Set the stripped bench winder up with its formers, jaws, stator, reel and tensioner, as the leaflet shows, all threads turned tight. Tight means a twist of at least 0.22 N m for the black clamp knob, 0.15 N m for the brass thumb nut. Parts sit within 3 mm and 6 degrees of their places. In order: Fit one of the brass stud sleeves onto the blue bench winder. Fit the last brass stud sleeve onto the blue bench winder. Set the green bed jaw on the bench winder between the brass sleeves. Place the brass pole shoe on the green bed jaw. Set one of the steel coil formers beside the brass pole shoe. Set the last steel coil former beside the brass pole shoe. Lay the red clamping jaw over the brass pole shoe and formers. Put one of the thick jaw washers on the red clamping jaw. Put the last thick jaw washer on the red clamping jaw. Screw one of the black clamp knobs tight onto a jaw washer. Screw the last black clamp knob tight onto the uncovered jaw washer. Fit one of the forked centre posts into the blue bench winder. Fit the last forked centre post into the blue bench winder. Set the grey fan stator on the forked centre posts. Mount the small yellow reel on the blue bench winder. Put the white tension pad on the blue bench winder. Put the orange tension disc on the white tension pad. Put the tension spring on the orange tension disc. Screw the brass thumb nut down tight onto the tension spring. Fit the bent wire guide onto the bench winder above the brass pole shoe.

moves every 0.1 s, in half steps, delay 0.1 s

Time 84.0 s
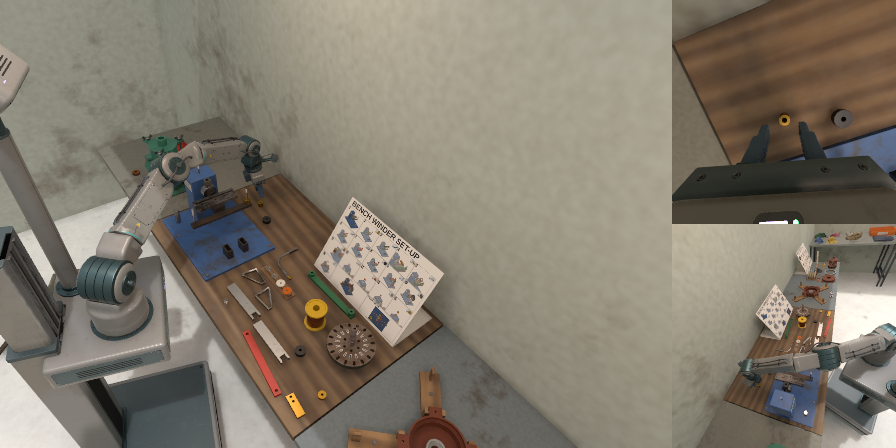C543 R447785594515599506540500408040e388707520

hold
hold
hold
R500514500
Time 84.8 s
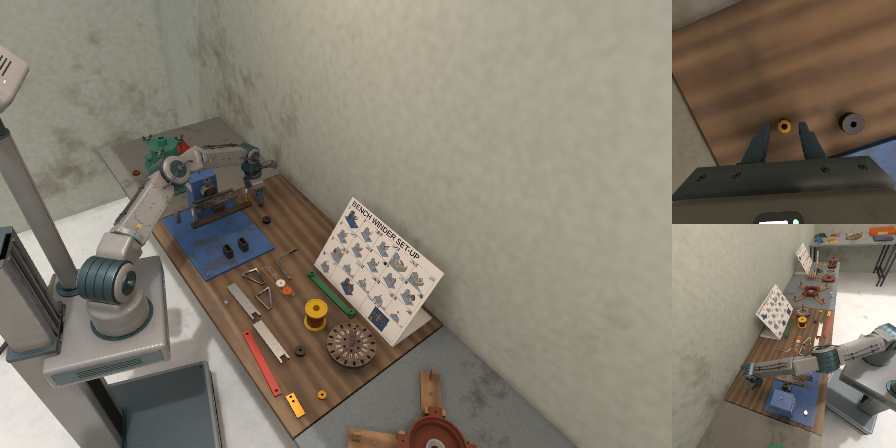C543 R447792594516598507539500408040e388711521

R500526500
R500518500
R501510499
hold
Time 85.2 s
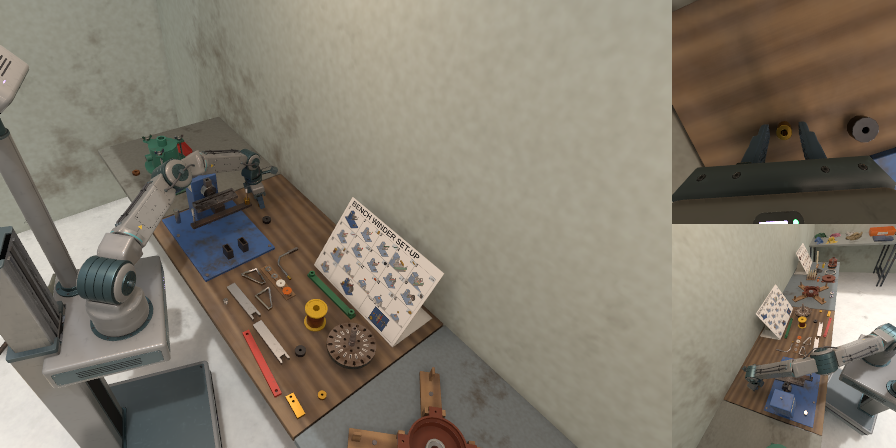C543 R447798594516598507539500408040e389714522

R500500500
R500500500501500501460
hold
R499498499500500500500
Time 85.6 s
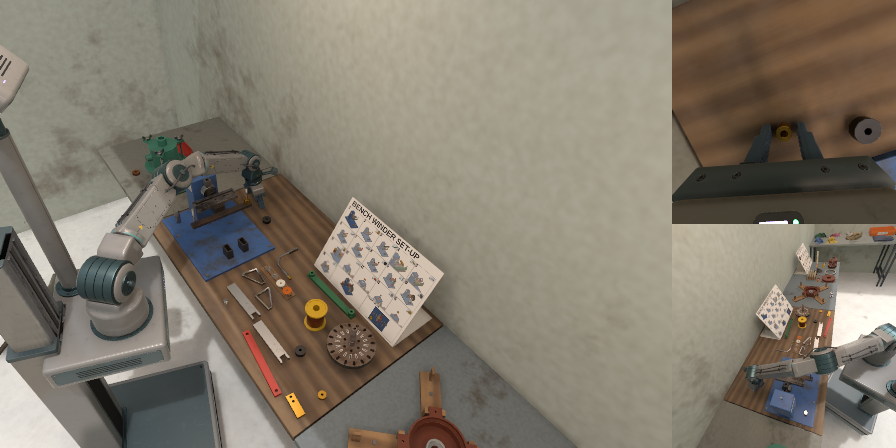C543 R447799594516598507539500408021e389714522

hold
hold
hold
R501476499
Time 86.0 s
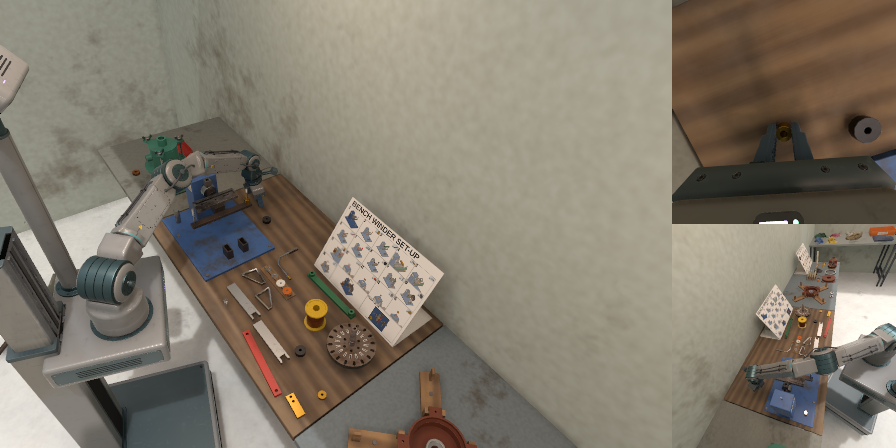C543 R447799594516598507539500408019e389714522

R500448500e491474497
R500416500e487460493
R499396499
R496384493
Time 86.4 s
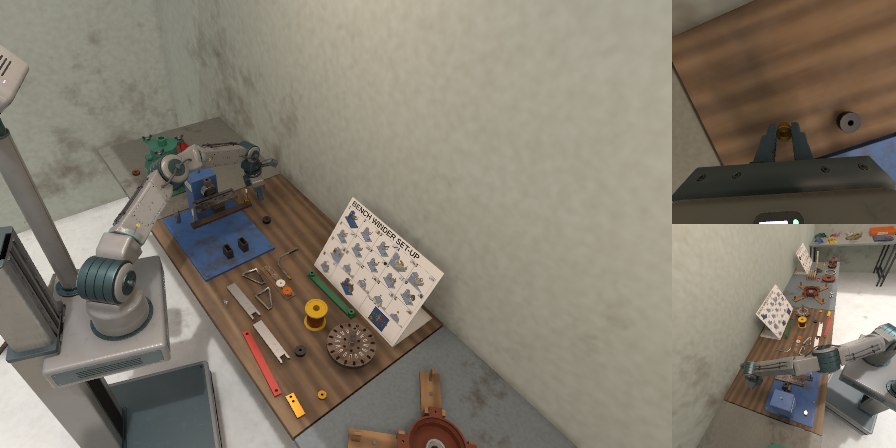C543 R447786594516598507539500408019e387709521

R489382486
R471392469
R454406452
R436428434
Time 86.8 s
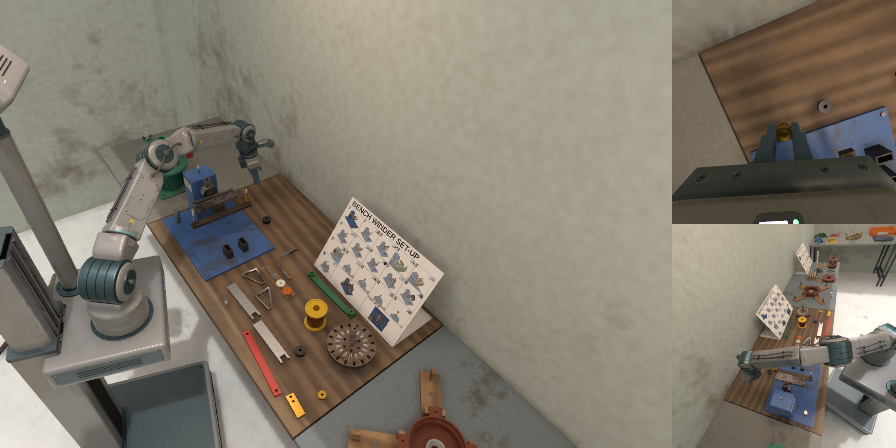C543 R442760588516598508539501408019e379687515

R427448420e409406450
R424460412
R425464407
R432466403
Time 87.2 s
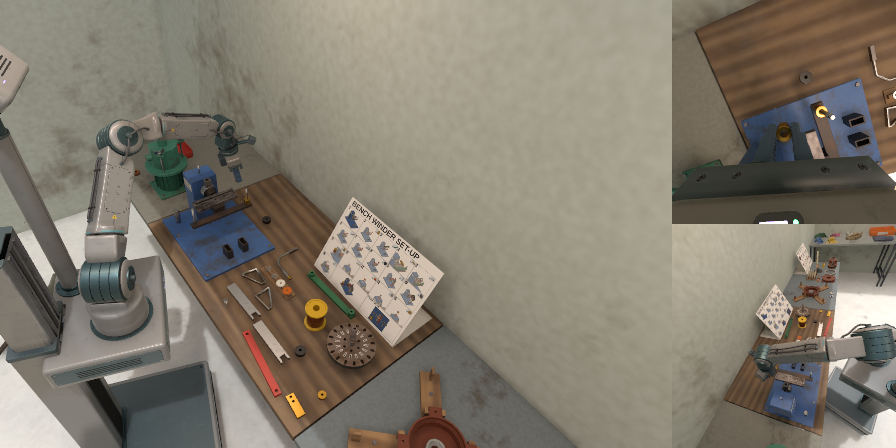C543 R426750570516598508539501408019e361667502

R437468399
R438472397e450432411
R435478397e455438409
R432484400e464442403
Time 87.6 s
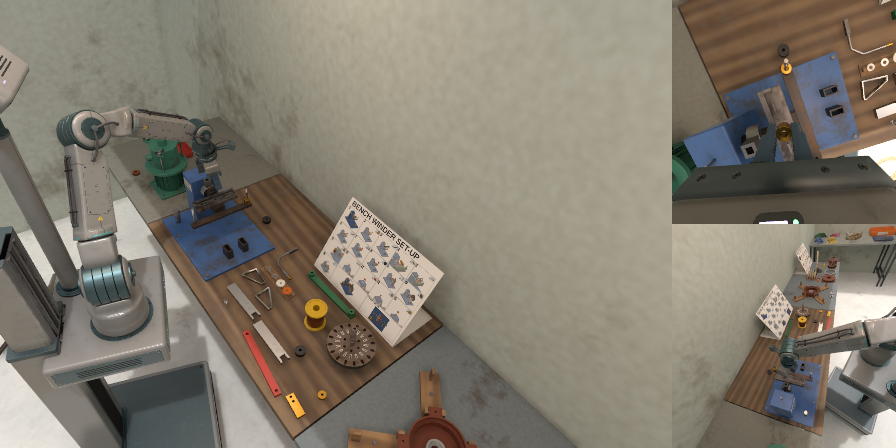C543 R415745551516598508539501408019e353655488

R434490405e473448401
R442498416e489458411
R453504434e509464425
R470514459e512480456
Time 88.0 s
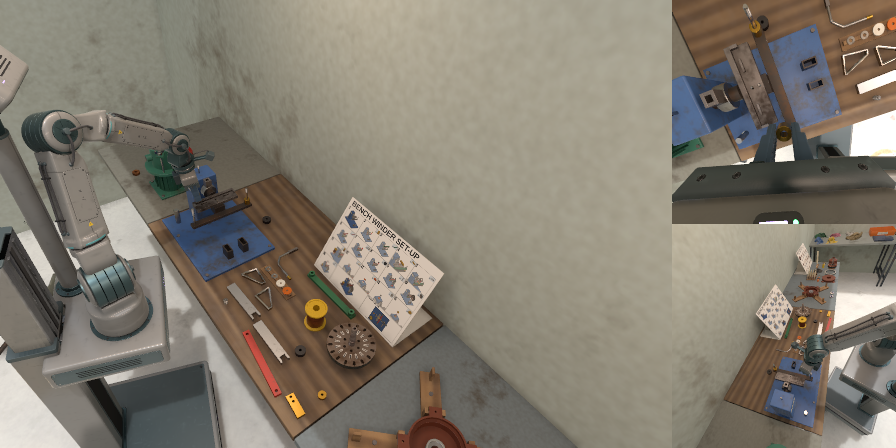C543 R402744532516598508539501408019e348644467

R484522479499498501500
R494518492
R499506499500500500500
hold
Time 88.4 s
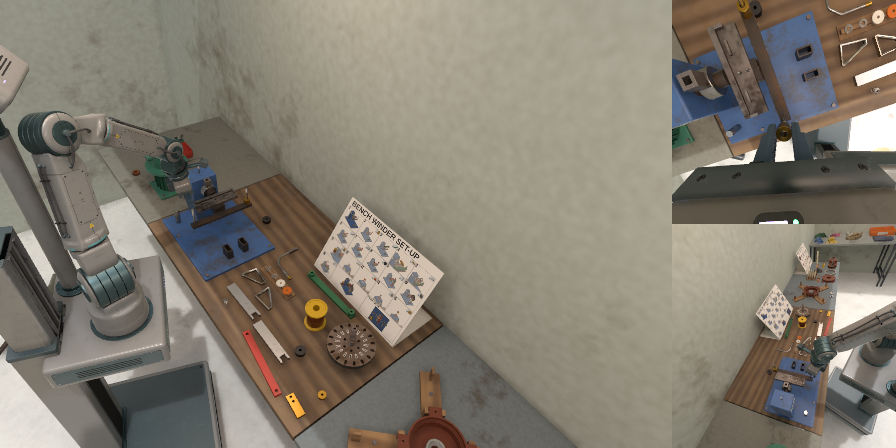C543 R398747528515599507540500408019e350641461

R500500500
hold
R501504501
R501508501501500499500
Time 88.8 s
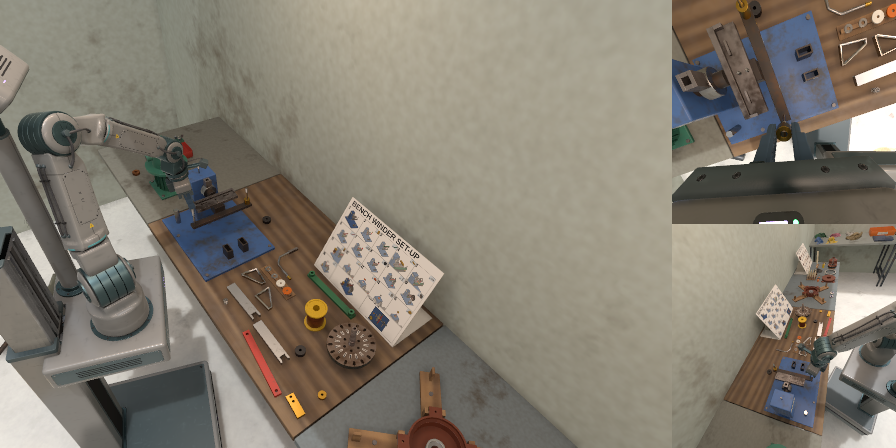C543 R398747528515599507540500408019e350641461

R500510503
R500508500
R500508500
R500510500
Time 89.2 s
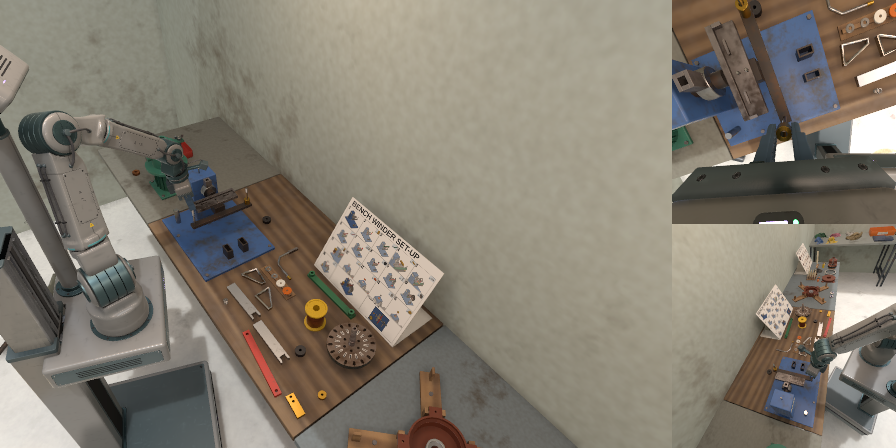C543 R399749528516598508540501408019e349642463

hold
hold
hold
R500516500
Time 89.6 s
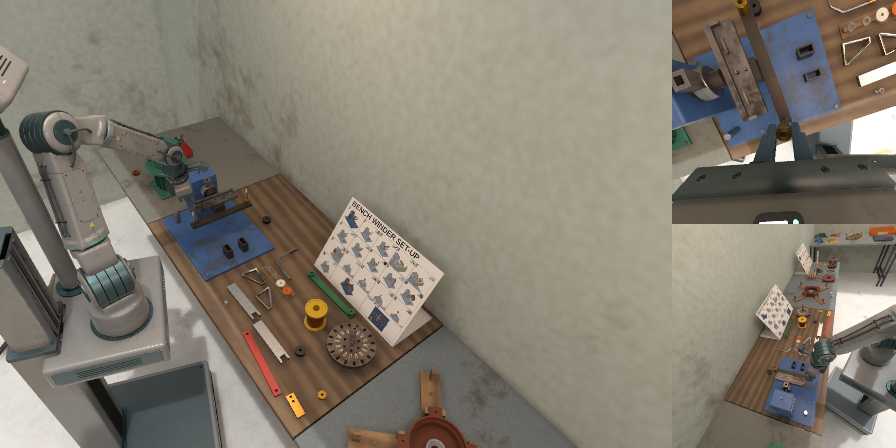C543 R399750528516598508540501408019e349642464

R500532500
R501542499
R501542499
R499544499
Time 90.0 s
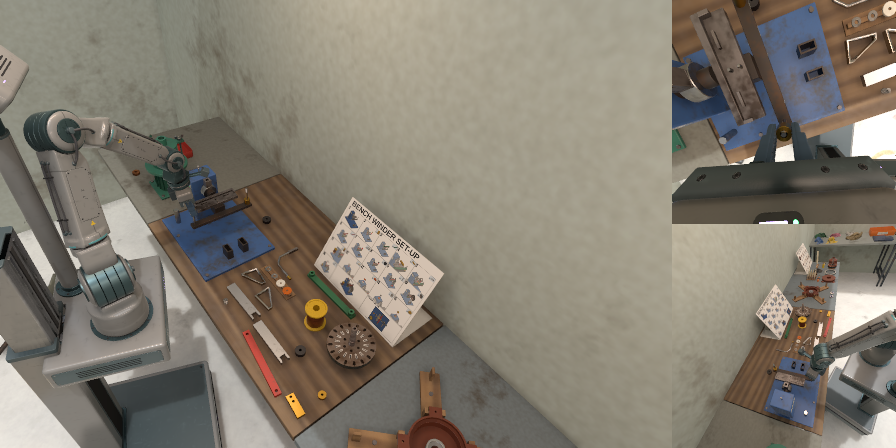C543 R399757528516598507540501408019e349644468

R500544500
R500540500
R501532499
R499518499
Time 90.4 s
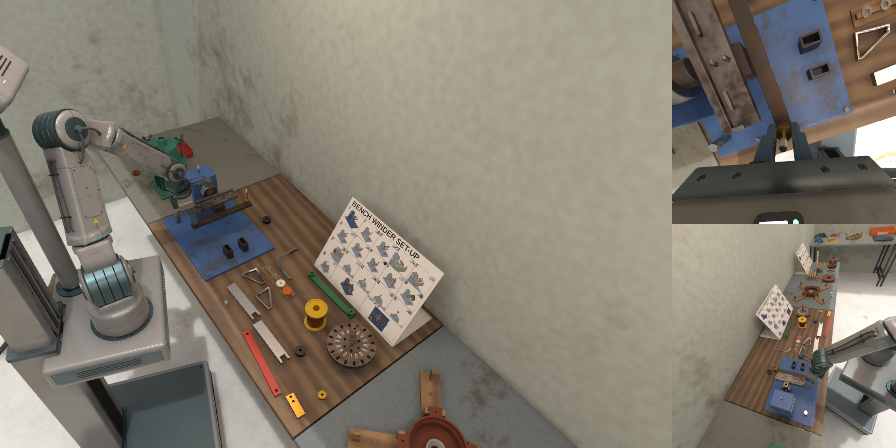C543 R399766528516598508540501408019e349647474

hold
hold
R500500500500500500510
hold
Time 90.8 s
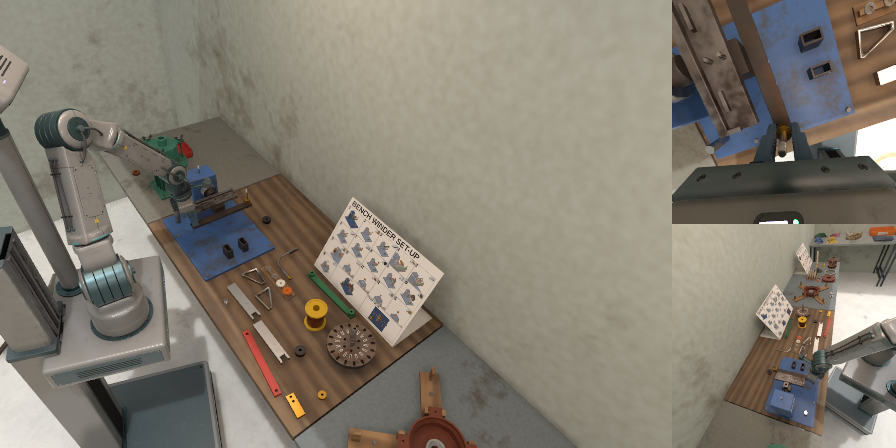C543 R399768528516598508540501408022e349648476

hold
hold
R501494499
R500472500
R500444500e491484463
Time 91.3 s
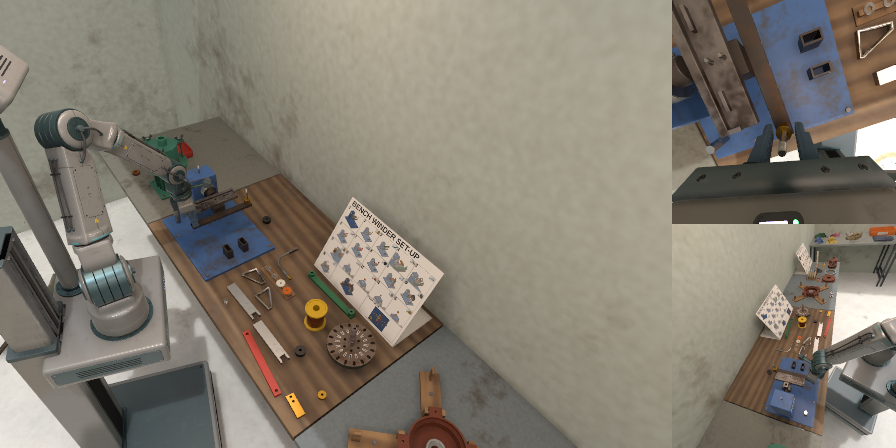C543 R399767528516598508540501408029e349648475

R499416499
R500400497500498500511
R508408497
R521428493
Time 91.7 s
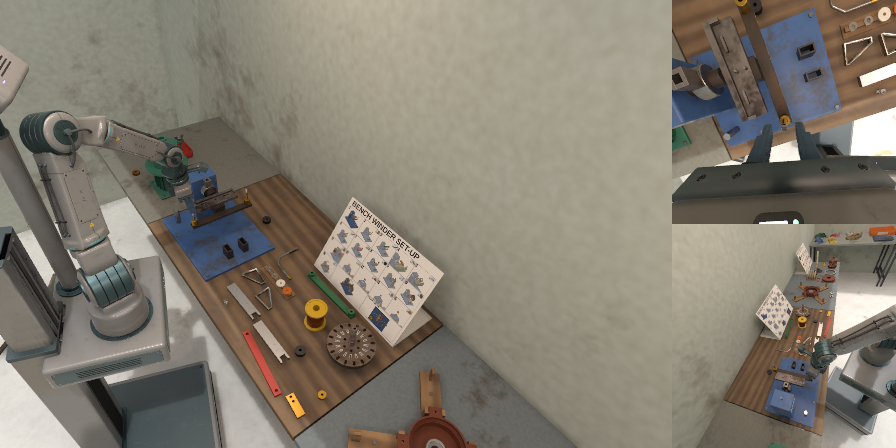C543 R399749528516598508541501409040e349642464

R549458484
R582484471499504499500
R606506461497512500500e526504528
R614520458500522500500e525514549
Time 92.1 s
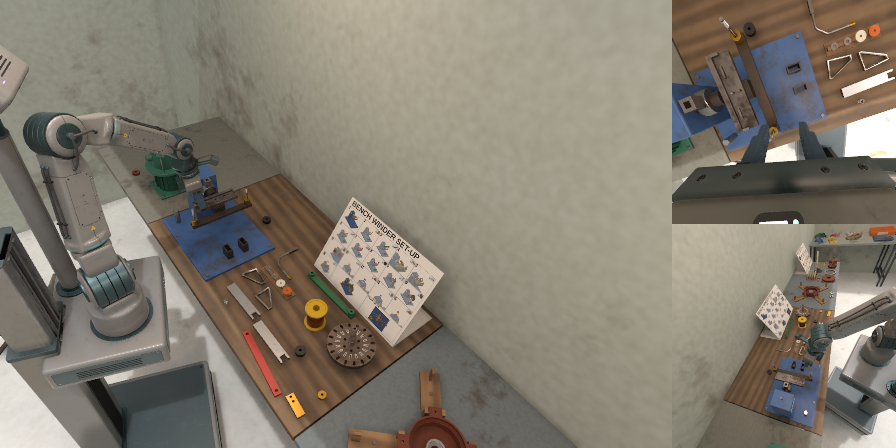C543 R411741524516598507539501408040e355639458

R617532458500532500500
R618538456500536500500
R615542456500540500500
R613544456499544499500
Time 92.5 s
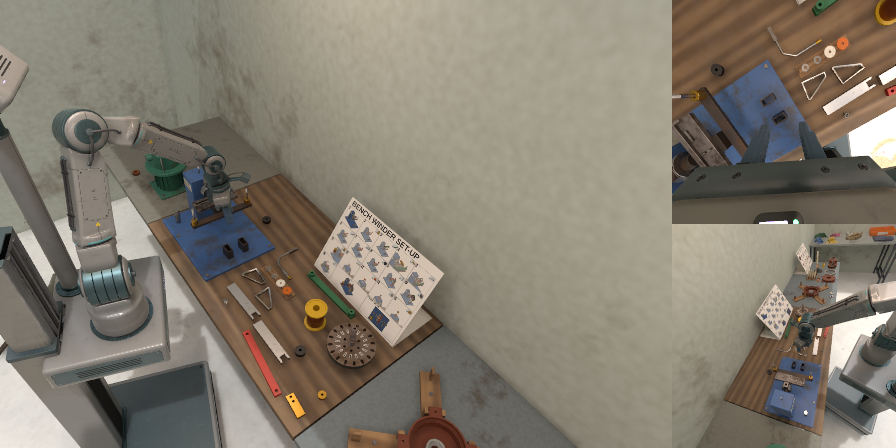C543 R439749513517599503512501401040e365645474

R613546456500546497500
R614548458501546499500
R613550456500548500500
R611550455500548500500e584568563
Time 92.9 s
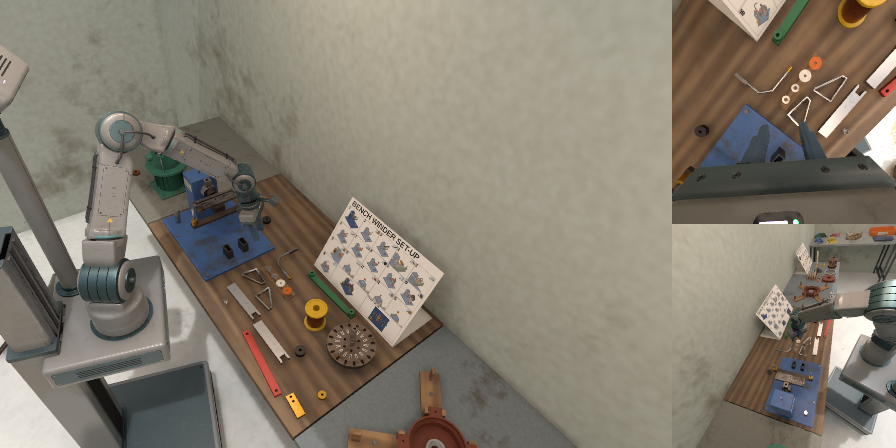C543 R461758506517599497482500402040e376652486

R610548459501548499500
R611548458500548497500
R611548458500544500500
R611550458500542500500
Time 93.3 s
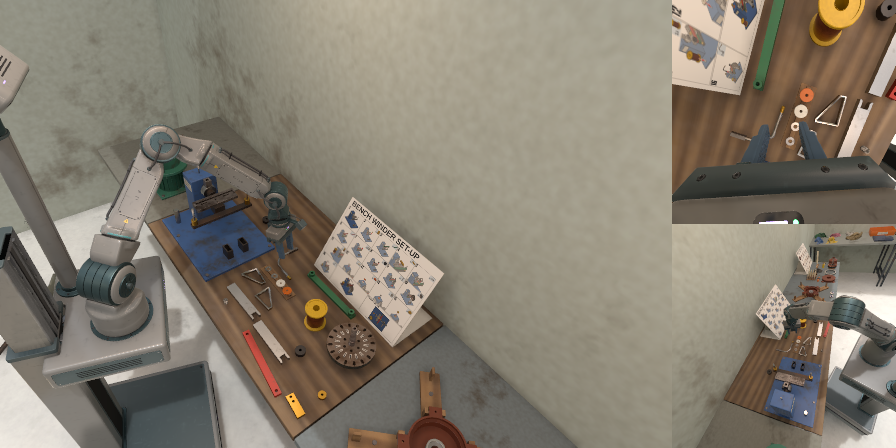C543 R484769497515598491449500414040e395668498

R611548458501540499500
R610548459500536497500
R600546464500526497500
R585546471501516499500e576570482
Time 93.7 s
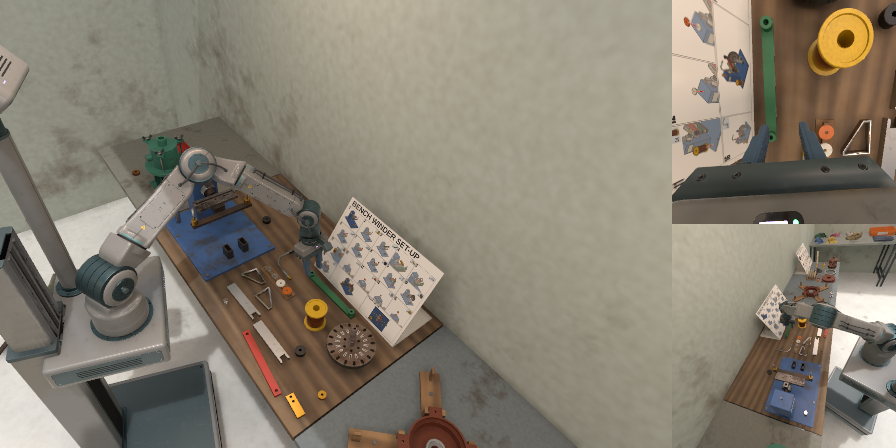C543 R508779488512598487427500432040e418685499

R556542480501508499500
R530538490
R510522498500500500500
hold
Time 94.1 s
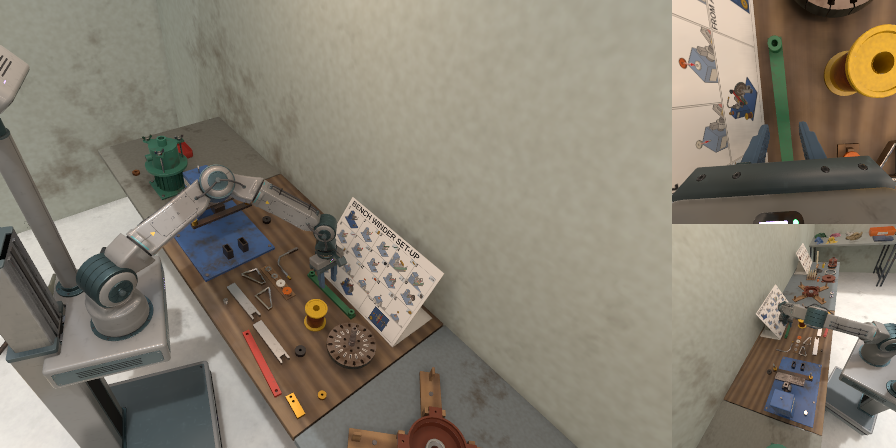C543 R518788484511598487423500436040e430697496

hold
hold
hold
R499514501500498500500
R499528504
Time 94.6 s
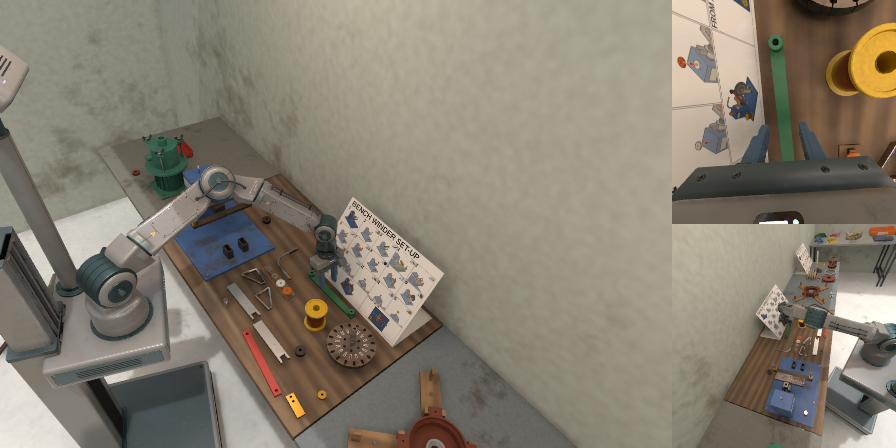C543 R519788485511598487423500436040e431698496

R500538503500498500500
R500538500
R499532499
R500526500
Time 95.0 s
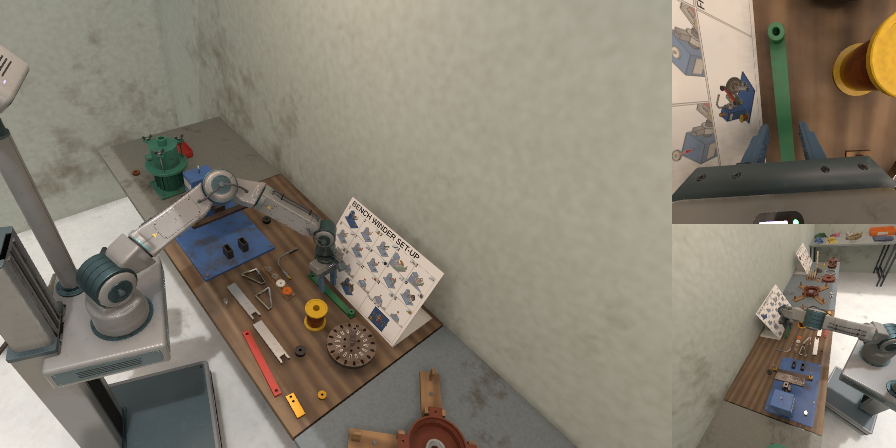C543 R518795485511598487424500435040e432701497

R500516500
R500508500
hold
R500502500
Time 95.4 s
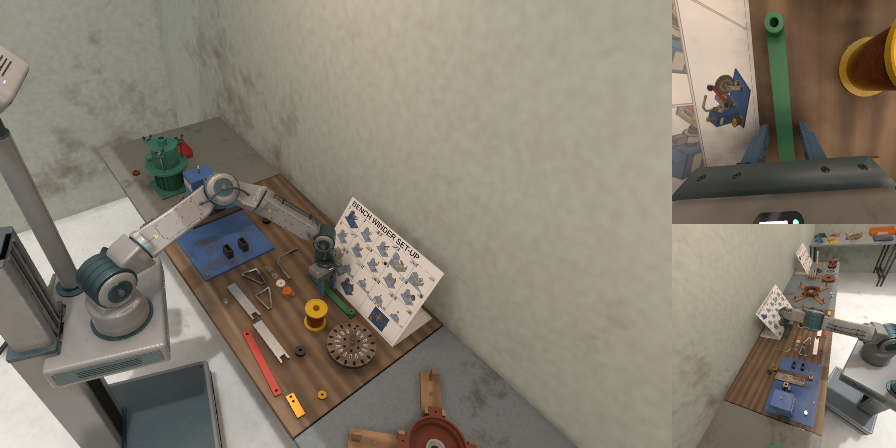C543 R518799485511598487424500435040e433703497

R501500499500500500460
hold
hold
hold
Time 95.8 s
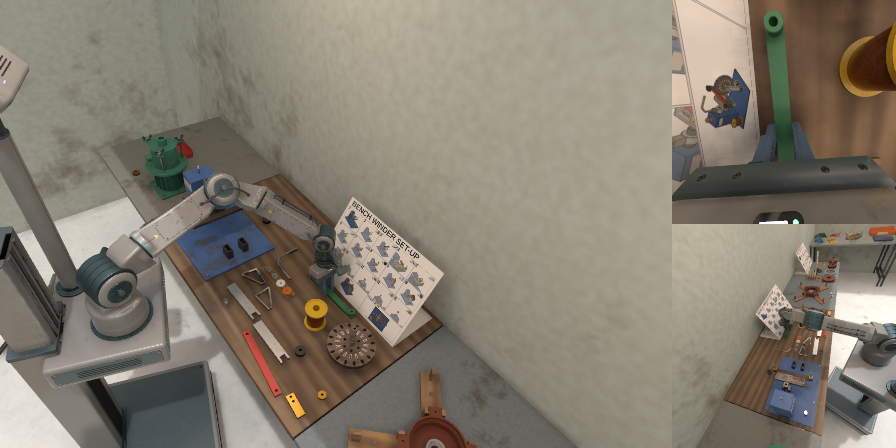C543 R518800485511599487424500435021e433703497

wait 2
R497476500
R492454503
R472436514e462458516
R448430527
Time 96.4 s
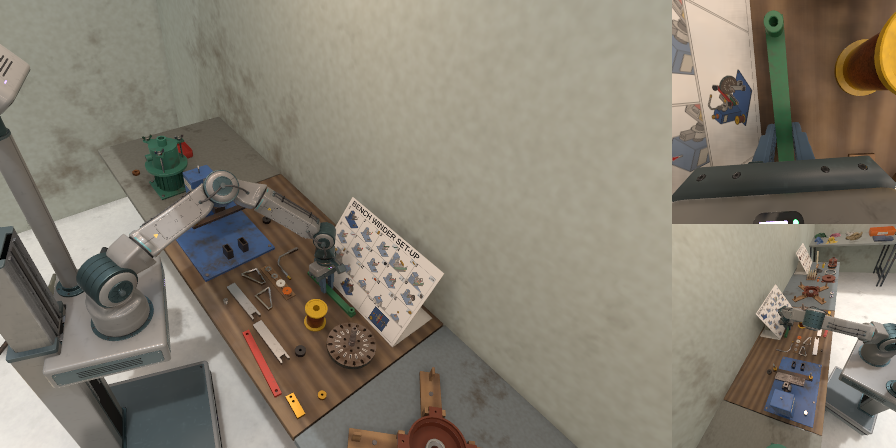C543 R518795485511599487424500435022e431700496

R427426540
R413422546
R404424549
R400428553499496499500
